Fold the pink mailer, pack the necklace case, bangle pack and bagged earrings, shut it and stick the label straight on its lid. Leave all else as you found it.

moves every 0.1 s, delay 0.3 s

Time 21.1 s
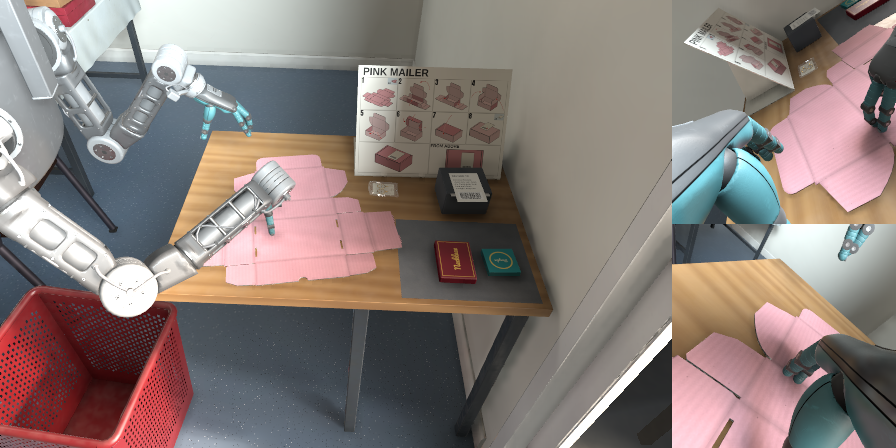C545 R458714472500600502482498598096t515489623i524606624m507607625r490540567e402682388 L428683519500600500402500479096t515512623i521394624m504394625r487393622e342699529

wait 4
Rt503502500
hold
hold
Rt503503501
Rm500501500
R496504500
R494504499m501501501
R490504499
R486505499m502500501
R483505498
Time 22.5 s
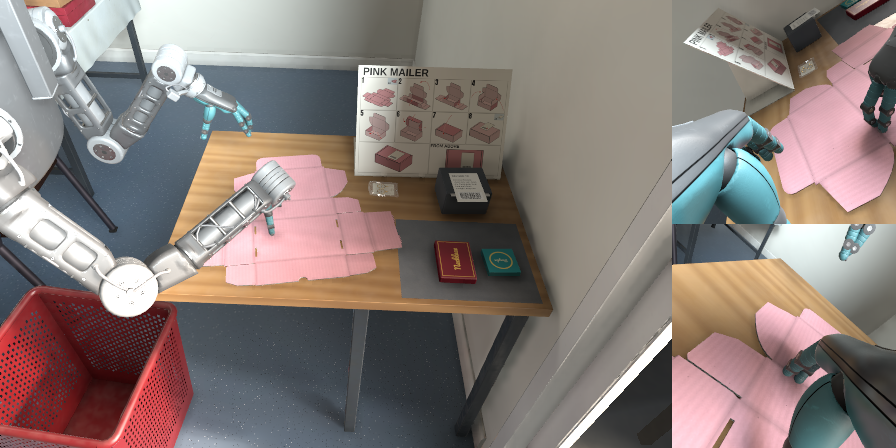C545 R458714472500600502481498598096t515490623i524606624m505607625r490540567e402682387 L428683519500600500402500479096t515512623i521394624m504394625r487393622e342699529

R480505497m502499500
R478505497
R477505497m502498500
R478505497m502498500
R480505498m502498500
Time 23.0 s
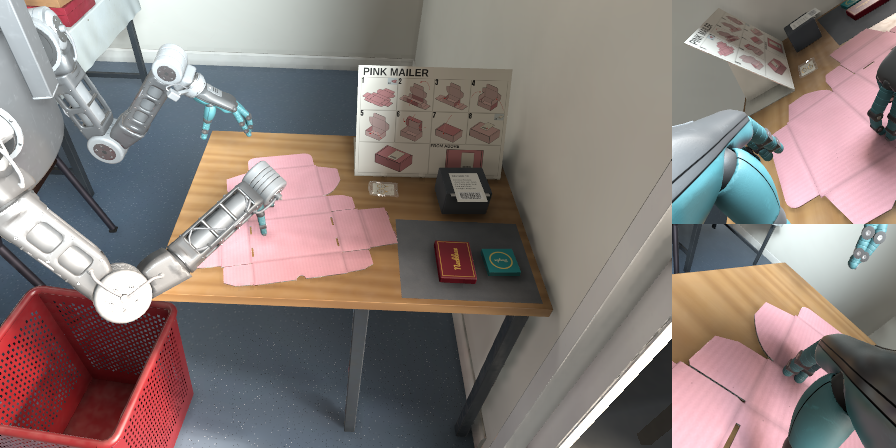C545 R453713471501600502482498598096t515490623i524606624m506608626r490540567e399684385 L428683519500600500402500479096t515512623i521394624m504394625r487393622e342699529

R483505498
R487505498m501498501
R490504498
hold
Rm500498501
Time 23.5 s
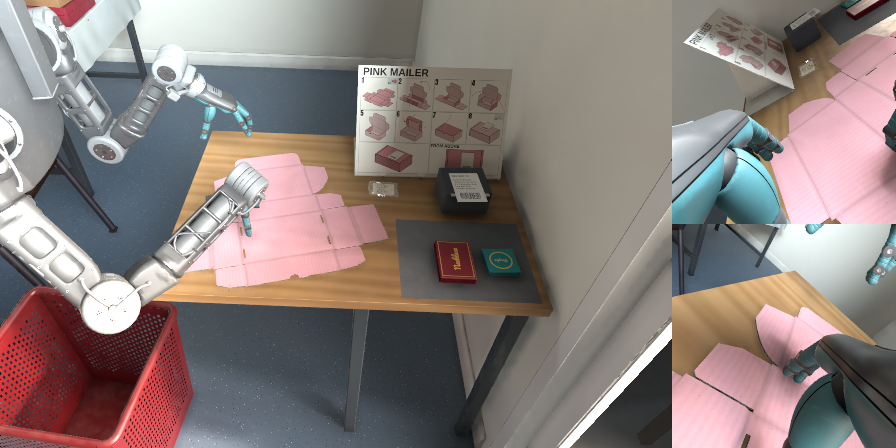C545 R443713470501600502481498598096t516490623i524606624m507607625r490540567e394686380 L428683519500600500402500479096t515512623i521394624m504394625r487393622e342699529

hold
hold
Rm500497500
hold
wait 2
Rm500497501
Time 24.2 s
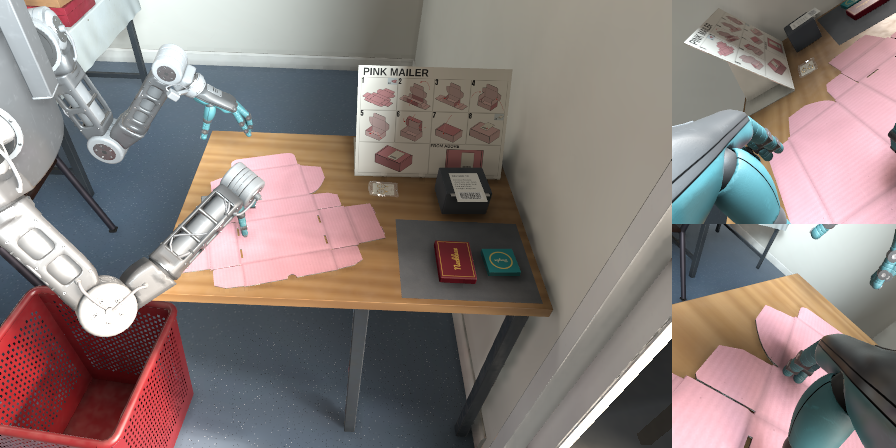C545 R442713470500600502481498598096t516490623i524606624m507607625r490540567e393686380 L428683519500600500402500479096t515512623i521394624m504394625r487393622e342699529

hold
hold
hold
hold
hold
Rt502503501
hold
hold
hold
Rt501502500
hold
Rm500496501
Rt501503500
hold
hold
hold
hold
Rt501502501
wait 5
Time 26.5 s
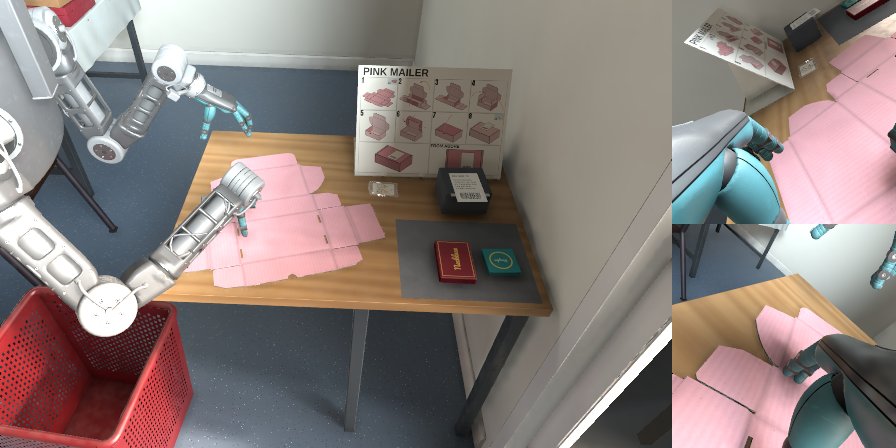C545 R442713470500600502481498598096t516490623i524606624m506606625r490540567e393686380 L428683519500600500402500479096t515512623i521394624m504394625r487393622e342699529

hold
R498498499t500516503i500489501m500498501 L501502504499510499500t500492501i500507501m500508500r500508500e496498521
R498491500t500519502i500485501m500499500 L503504509499520498500t500489501i500512501m500512500r500512500e493494542
R502484508502499500500i500486500 L504504513499525497500t500487501i500514501m500512500r500512500e491492547
R506481516504498501500t499509500i500489500m500501500 L505504513498525497500t500488500i500512500m500512500r500512500e491493534
R508483520505498501500t499507500i500488500m500501500 L506504511497525498500t500488500i500511500m500512500r500512500e492494522
R508486521506498501500t500507500i500487500 L506504511497525498500t500488500i500511500m500512500r500512500e495494517
R508489522507498501500t500507500i500488500 L505505512497525497500t500487500i500511500m500512500r500512500e496495516
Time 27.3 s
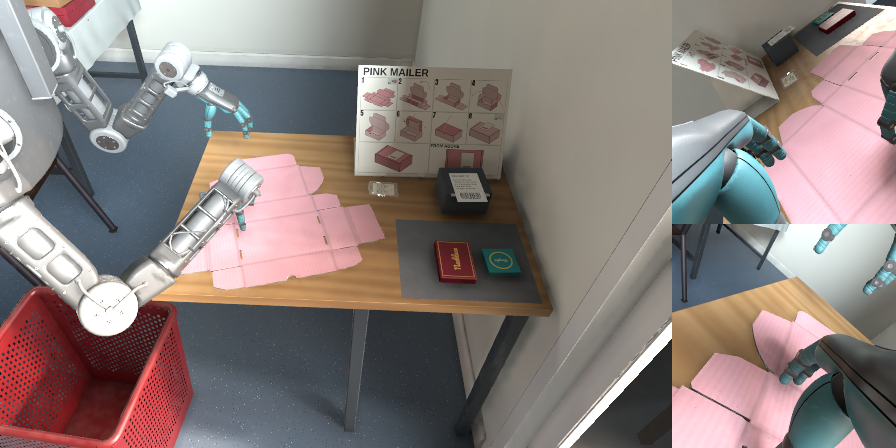C545 R441710471500600503481497598076t516507625i524591625m506605625r490540567e395686381 L429684522503600499400503502081t515501624i521406626m504405625r487404622e340697542

R508490522507498502500t500508500i500488500 L505506512497524496500t500489500i500512500m500512500r500512500e497496514
R507492519508499502500t500508500i500488500 L505506512495522494500t500490500i500511500m500512500r500511500e497496511
R506494515509499502500t500508500i500488500 L505506512493521494500t500493500i500506500m500505500r500505500e497497508
R504497513510499502500t500509500i500489500 L504508512492520493500t500498500i500503500m500504500r500504500e497498505
R504497513511499502500t500510500i500495500 L504509513490520492500i500501500m500501500e499499503
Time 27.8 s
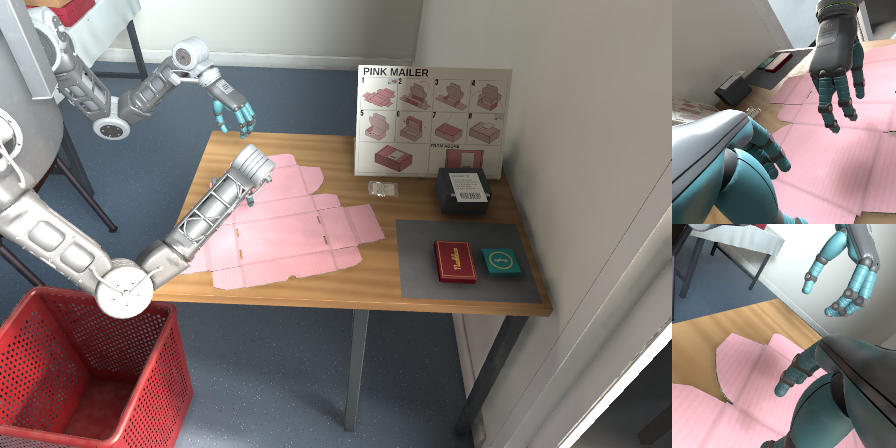C545 R446702484496599515477485596055t515518625i524571625m506606626r490540567e400684391 L432687528507599492413510549042t515482624i521426626m504425625r488425622e337694553

R504499511512499503500t500510500i500496500 L505511513488519491500t500497499i500504499m500503499
R504501508513500503500t500504498i499496499m500496500r500500499e496503501 L505511513486517490500t500498500i500501500m500501500
R504502507513500503500t501514495i498490497m500487501r500500497e498501496 L505511513485516490500t500496500i500502500m500501500
R503502506513500503500t500503500i500499500m500490500r501500500e497502499 L505513513484516490500t500500501i500498500m500499500
R504502507513500503500t500498502i501503501m500489500e494504504 L506513514484516489500i500499500
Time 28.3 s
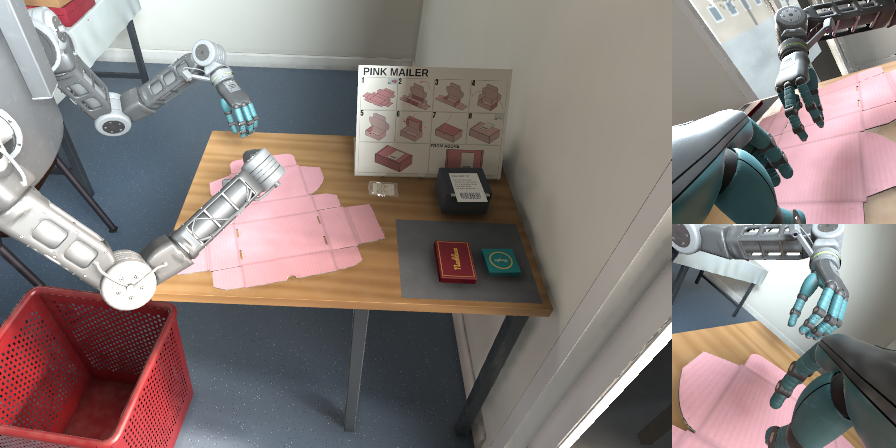C545 R447701491492595532476467592037t515531625i524560626m506606626r490540567e398686395 L434691534514596474436529571032t515478624i521431625m504430625r488430622e336693555

R503502507513500503500t499495502m500490499r500500501e495503504 L506513514484516489500t500501500
R503503507513499503500t500499501m500489500e499501501 L505513514484515489500
R503502506513499502500t500501500m500488500e501500500 L505513512485514490500
R503501504508500501500m500488500e501500500 L504508507491509494500
Rm500488500 L502503503
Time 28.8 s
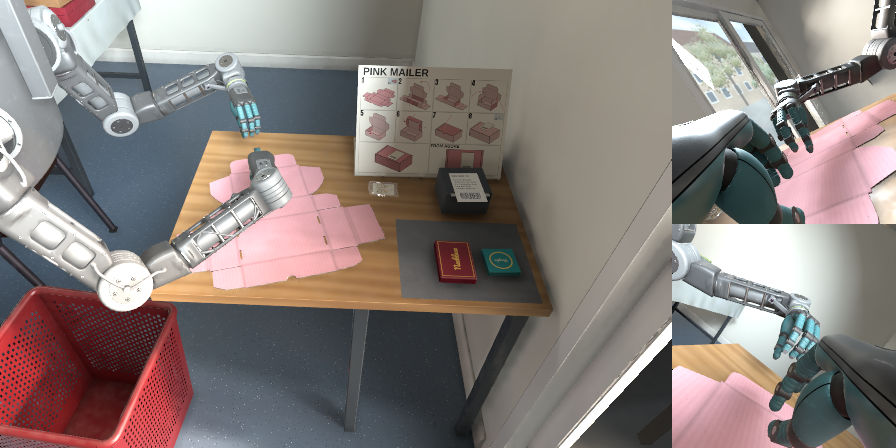C545 R449701496485582555479443580024t515534624i524558625m506589625r490540566e396687395 L437697541520578441469562572030t515476625i521431625m504430625r488430622e345692554

Rm500487500
Rm500487500
Rm500487500
R500502499t501508498i499496499m500498499
R500512498t500499500i500499500m500495500 L500504498500501500500
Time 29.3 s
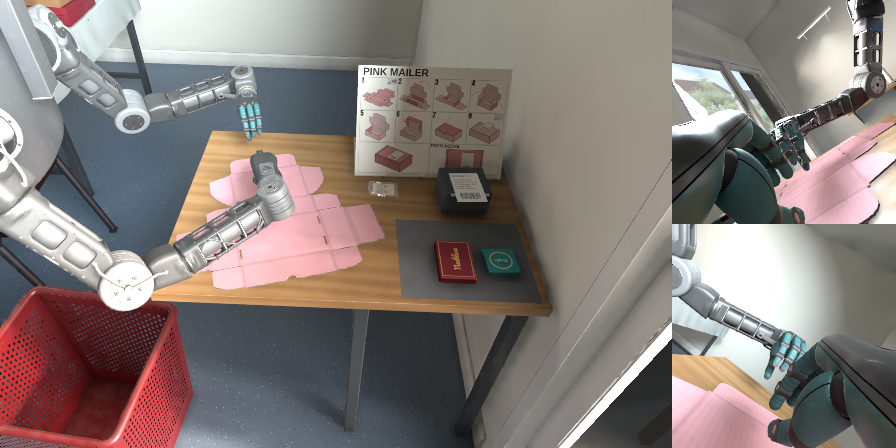C545 R450701498484577562480436574015t515535625i524558626m506572626r490540566e397687395 L438699543519569430482572567030t515476624i521431625m504430625r488430622e350690554

R500522496500500501500t500499500i500501500m500497500 L500509495
R499525496t499496501i500502500e499500498 L500511493
R499522497i500501500e502497494 L500511494
R500518498e502498496 L501511494
R501515500 L501512494
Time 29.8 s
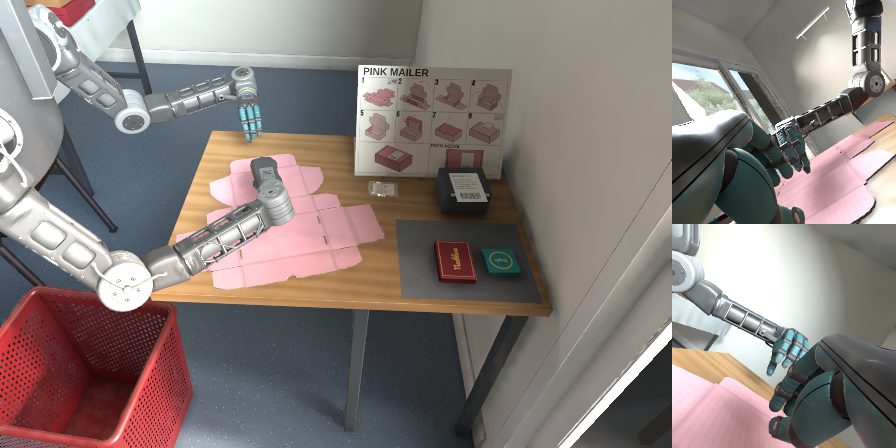C545 R450707496483577562481436574007t515536624i524558625m506560626r490540566e396688395 L438702541518569430482572567030t515476624i521431625m504430625r488430622e350690553

R500516500 L500512494
R498517501t498491502 L499511496
R497514502t497485504 L499506498
Rt497480506 L499502500
R496510504t496476507 L499500501501500500500
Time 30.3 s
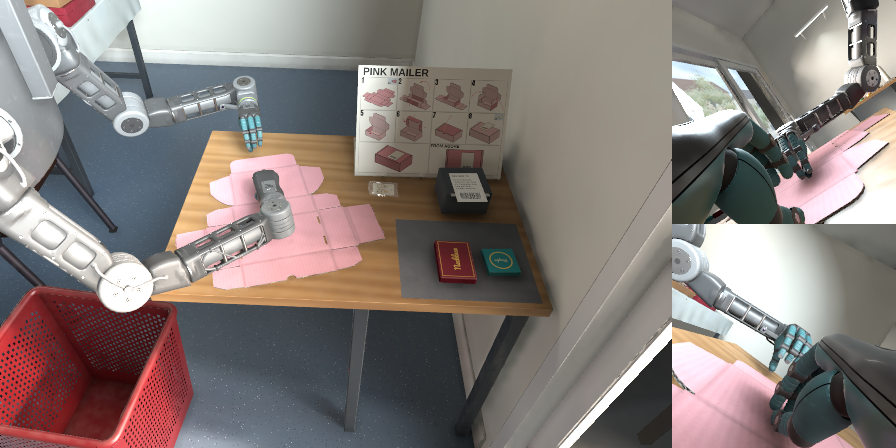C545 R451714495483576562481435574000t517546621i524558625m506559626r490540566e396687394 L439707538518569430483572567030t515476624i521431625m504430625r488430622e350691552

Rt496473508
Rt495470508
Rt494467508 L498502502
Rt494465507 L498505503500499500500
Rt493462506 L499505501
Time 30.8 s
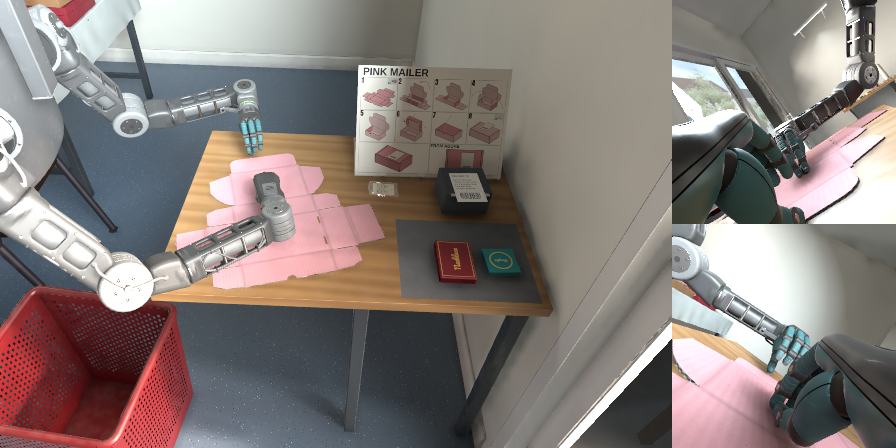C545 R451714495483576563481435574000t518549620i524559626m506559626r490540566e396687395 L439709537518570431482572568030t515476624i521431625m504430625r488430622e349691551

Rt493460506 L500503498
Rt492458505 L500502493
Rt492457505 L500501491
Rt491457505 L500501490t499502500
Rt491457504 L501502489t499502500
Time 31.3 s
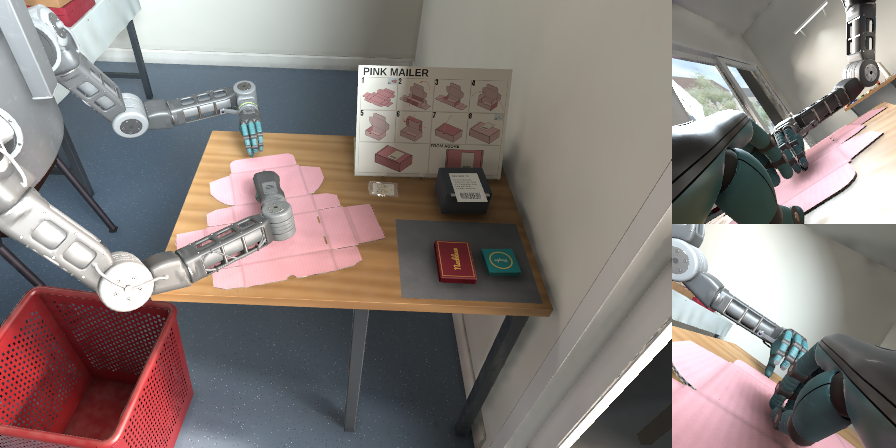C545 R451714495483576563481435573000t518546621i524559625m506559626r490540566e396687395 L439710537519570431482572567029t515474624i521431625m504430625r488430622e349692551

Rt491457504 L501503490
Rt490458503 L500503491
hold
L499503492t498497501
Rt489459504 Lt498496501
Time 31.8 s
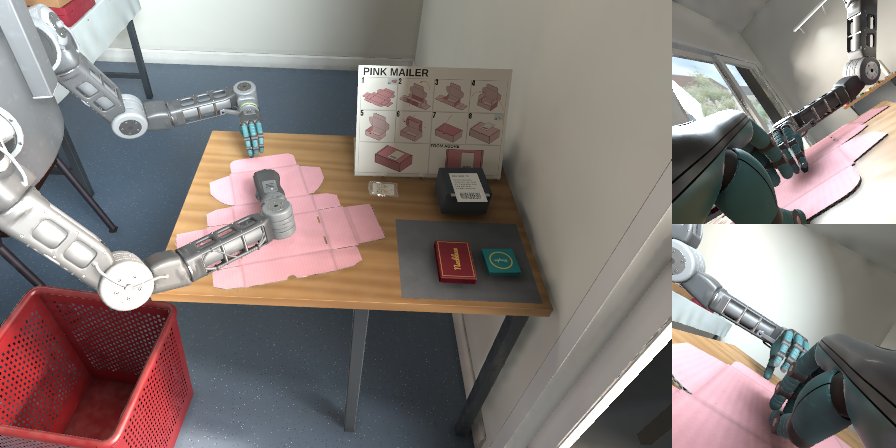C545 R451713496483576563481434573001t518543622i524558625m506559626r490540566e396687395 L440710535519571432482571568033t516478624i521431625m504430625r488430622e349692550

Lt498495500
Lt498494500
Lt498493499
Rt488460502 L500504492
Rt488461502 L500503492t498492499
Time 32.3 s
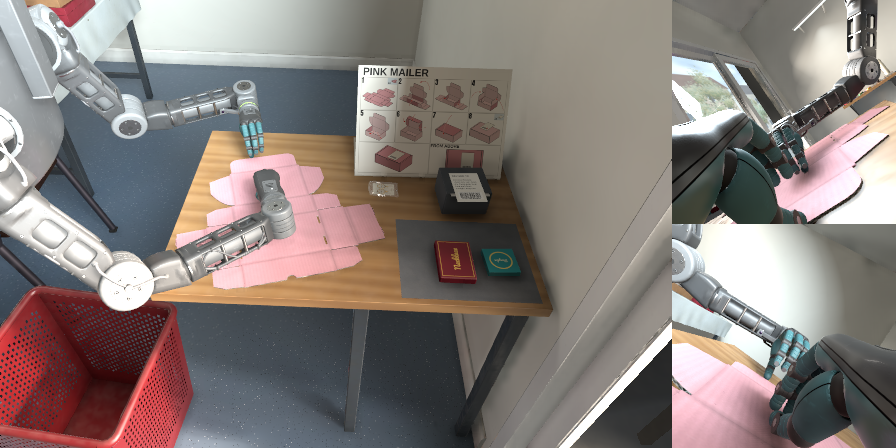C545 R451713496483576563481435573000t518543623i524558625m506559626r490540566e396687395 L440709535519571432481570569034t516479625i521431625m504430625r488430622e349692550

Rt488462502 Lt498492499
Rt489463504 L500502492t498491499
Rt489463504 L501501492
Rt489462504 L501500492t499489498
Rt489461504 L501500492
R497516500 L501500492t499487497
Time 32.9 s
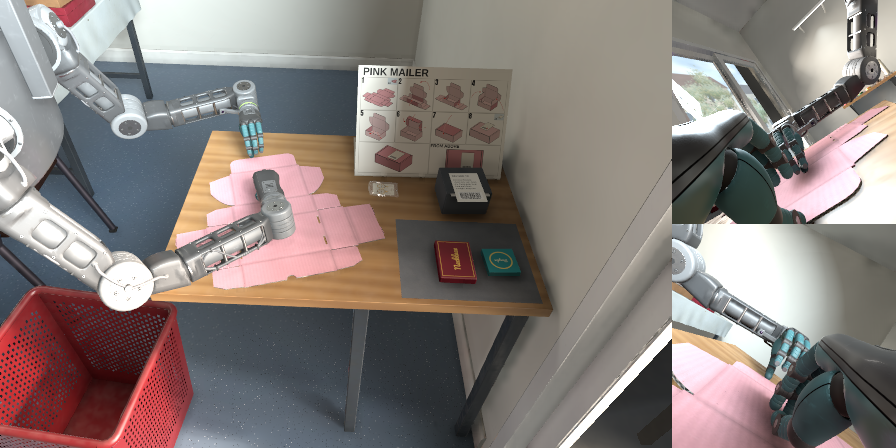C545 R450713496483576563481435573000t517543621i524558625m506559626r490540566e396687395 L440709535519571432481570569034t515479625i521431625m504430625r488430622e349692550

Rt489460504 L501499492t499485497
Rt489459504 L501497492t500484497
L501496492t500482497
L501496492t500481496
L501495491t500479496
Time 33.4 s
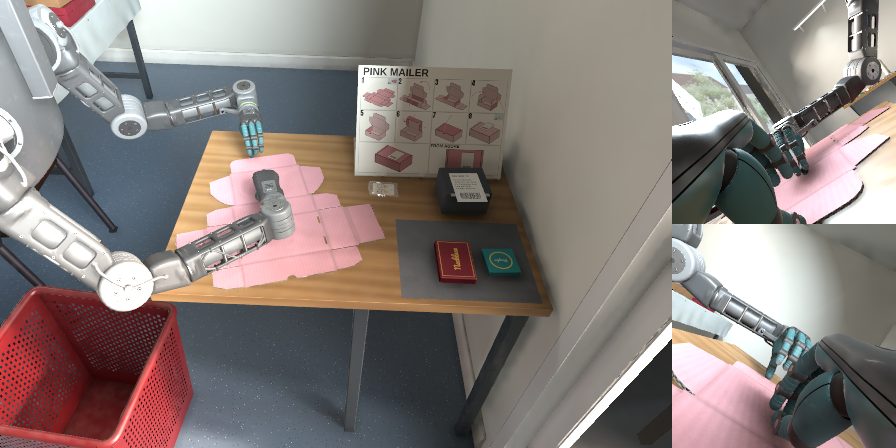C545 R450713496483576563481435573000t516543621i524558625m506559626r490540566e396687395 L440708534519571432481570569037t514482625i521431625m504430625r488430622e349692549

L502495490t501478495
L502495489t501477495
L502494487t501476495
L502494486t501475494
L502495485t502474494
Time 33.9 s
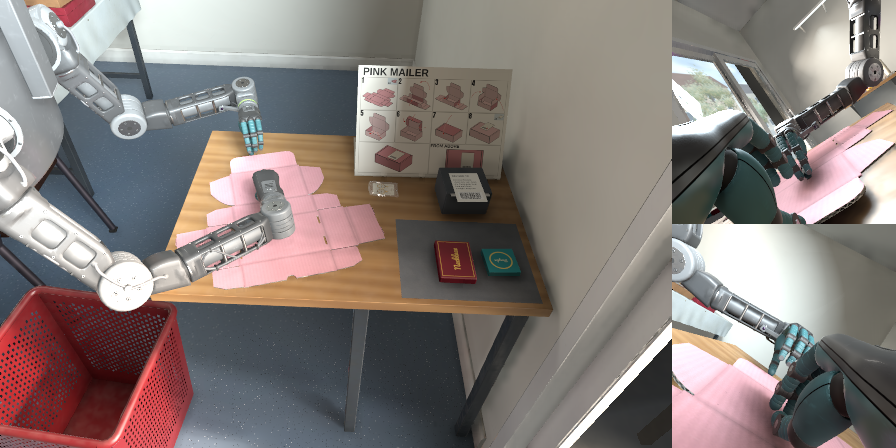C545 R450713496483576563481435573001t516543621i524558625m506559626r490540566e396687394 L440706534519571433481570569037t514482625i521431625m504430625r488430622e349692549

L503497484t502473494
L502499484t502473493
Lt502472493
Rt489460504
hold
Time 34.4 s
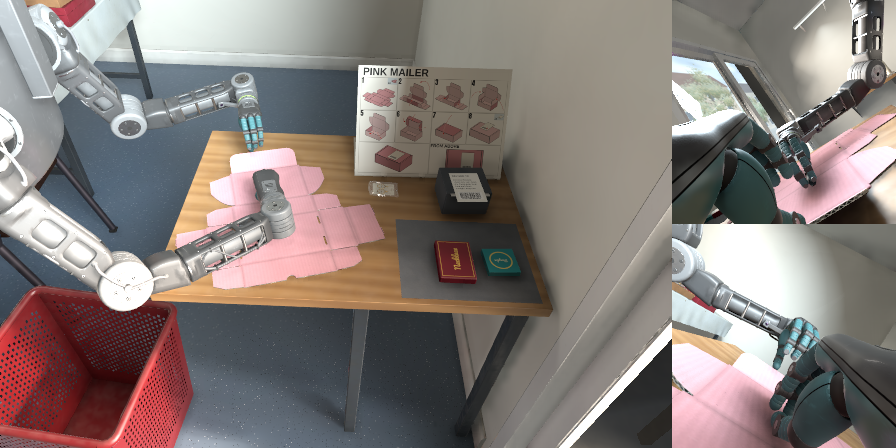C545 R450713496483576563481435573001t516542621i524558625m506559626r490540566e396687394 L440702533519572433481569569035t514480625i521431625m504430625r488430622e349692549

Lt500502502
L499500501499500500500t499517505
L499499503t499521506
Rt491458504 L497498508t499517504
L495498515
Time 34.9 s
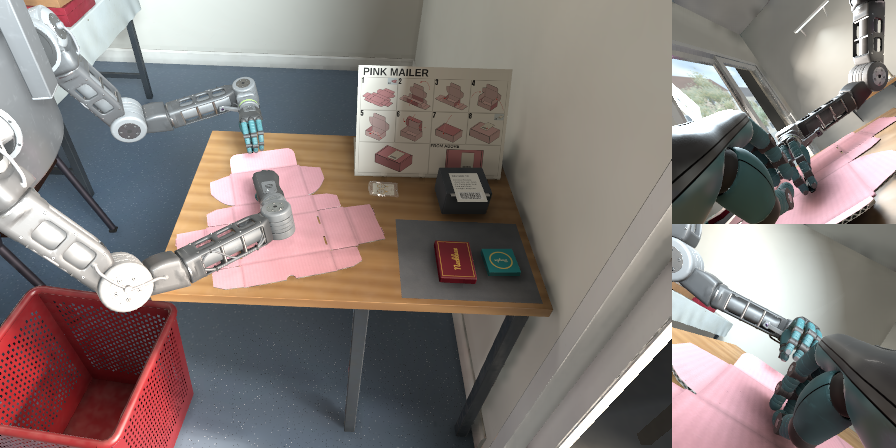C545 R450713496483576563481435573000t516544621i524558625m506559626r490540566e396687395 L441703529518570431482571568009t516454618i521431625m504430625r488430622e349693548

L495498519
L495499518
L496504512
Rt491458504 L497511507
L498516502
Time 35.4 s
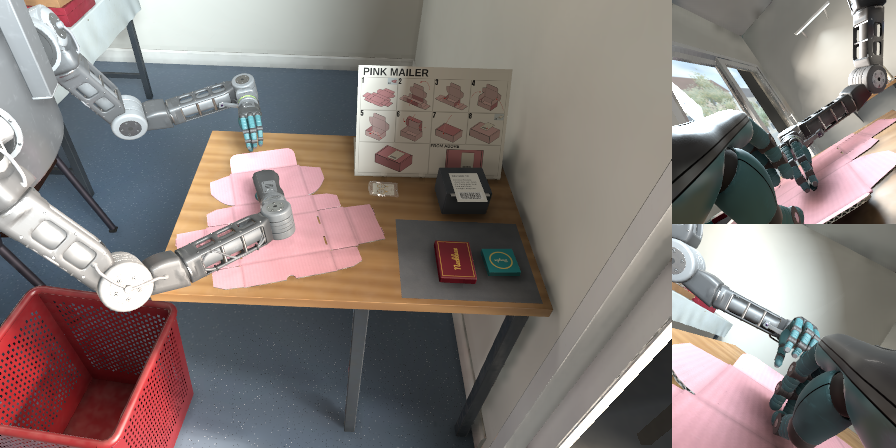C545 R450713496483576563481435573000t516544621i524558625m506559626r490540566e396687395 L440702534518570431482571568030t515475624i521431625m504430625r488430622e349692550

L499517499
L500514495
L501509491
L501505488
L502501487
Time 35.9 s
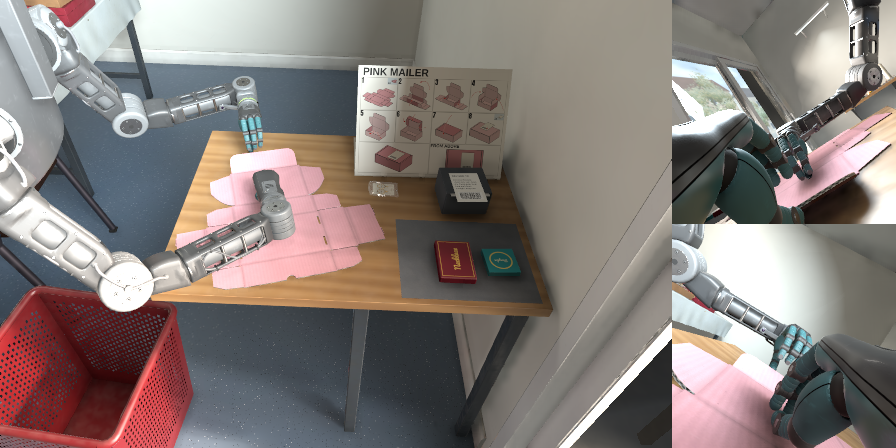C545 R450713496483576563481435573000t516544621i524558625m506559626r490540566e396687395 L439707537518570431482572567030t515475624i521431625m504430625r488430622e349692551

L501494490
Rt492458504 L500486493
L500483493
L501484490
L502486487t501496499
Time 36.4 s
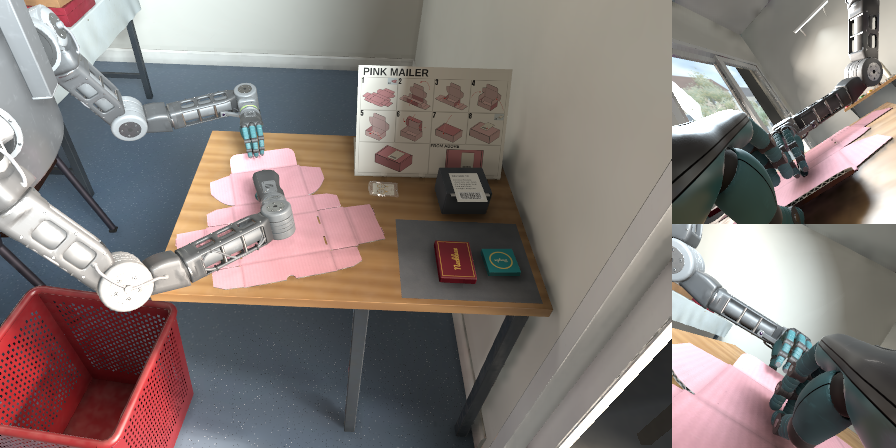C545 R450713496483576563481435573000t516544621i524558625m506559626r490540566e396687395 L441708531518570431482571568031t515477625i521431625m504430625r488430622e349693548

L503488485t501494499
L503490483t501492499
L503493482t501490499
L503497481t501488498e500501497
L504501480t501487498e498500502
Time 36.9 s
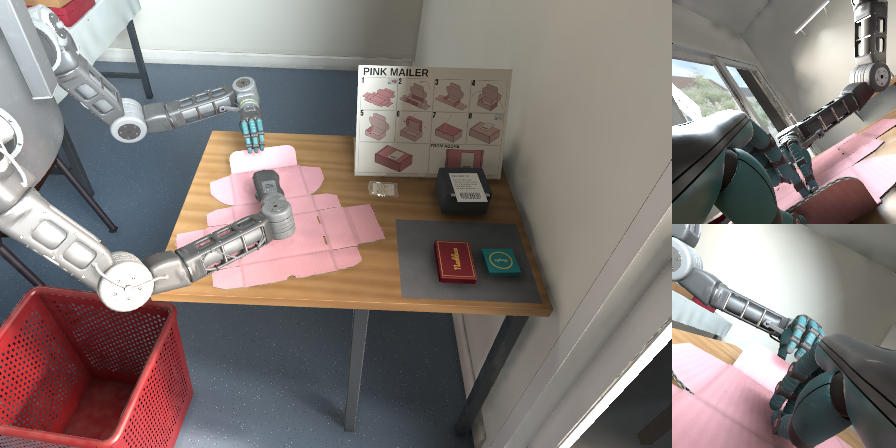C545 R450713496483576563481435573000t517543621i524558625m506559626r490540566e396687395 L442701525518570431482571568037t515482625i521431625m504430625r488430622e350693546

L503504481t501487498e499501501
L503507482t501487498
L502510483t501489498
L501512486t500491498
L500509491t500495499
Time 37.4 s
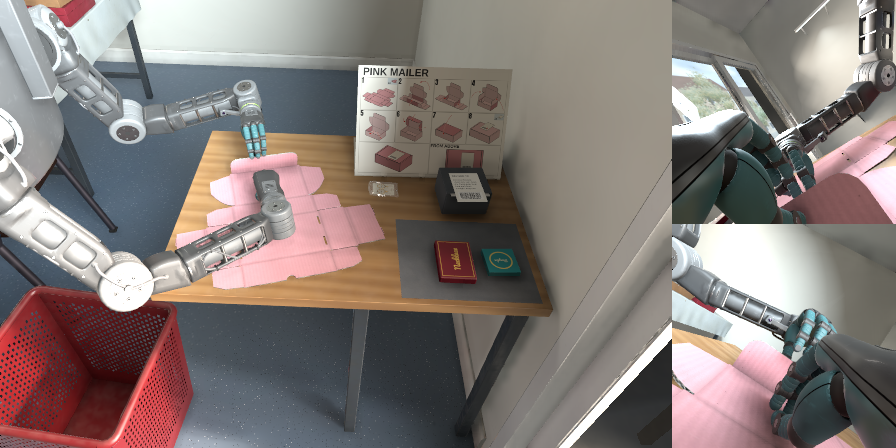C545 R451713496483576563481435573000t517543621i524558625m506559626r490540566e396687395 L445700517518570431482571568033t515478625i521431625m504430625r488430622e350694546

Lt500498500
Lt500501501
Lt499503501
Lt499505501
Lt499506501
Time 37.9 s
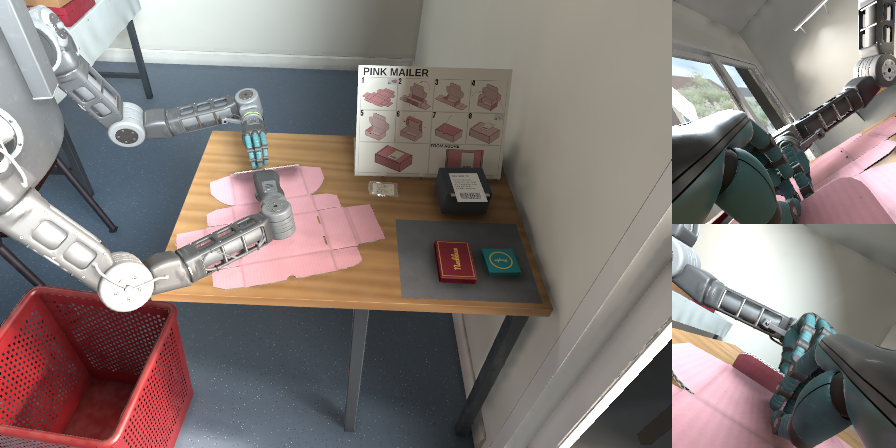C545 R451713496483576563481435573000t517543621i524558625m506559626r490540566e396687395 L446703512518570431482571568022t516468623i521431625m504430625r488430622e350694543

Lt499507501
Rt491458504 L498503500t499508501
Lt499509502
Lt499509502
Lt499508502
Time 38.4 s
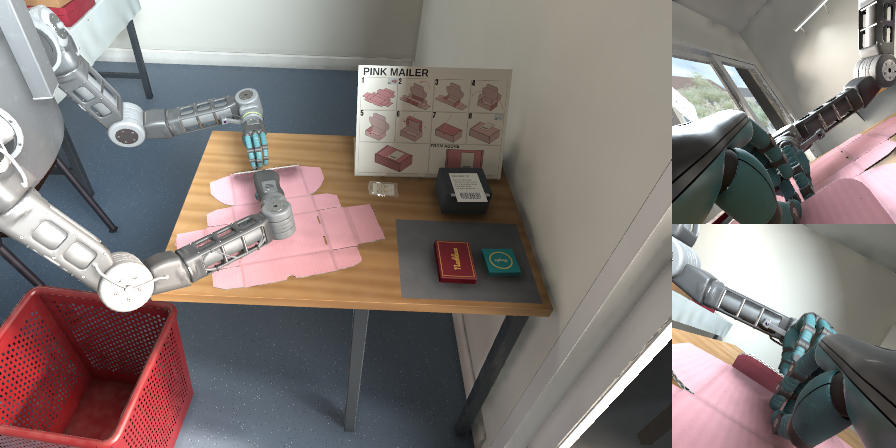C545 R451713496483576563481435573000t517544621i524558625m506559626r490540566e396687395 L446703512518570431482571568024t516469623i521431625m504430625r488430622e350694543

L498502501501500501500t500507501
L497498506507500502500
L495494512514500503500t500506500
L495494516518500504500
L495499515520500505500t500502500
